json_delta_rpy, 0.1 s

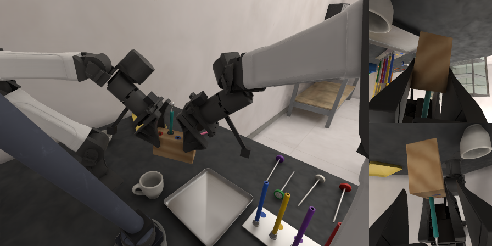R 234 54 985, -24 75 -62, -92 -37 -9, 75. L 199 144 969, 33 -59 -73, 91 41 7, 44. Camera -97 -207 1275, 66 57 -49, 64 -77 -3

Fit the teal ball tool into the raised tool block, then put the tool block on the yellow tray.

{"left": {"position": {"x": 0.2, "y": 0.1, "z": -1.0}, "rotation": {"roll": 0.2, "pitch": 0.2, "yaw": 0.1}, "grip": 0.45}}
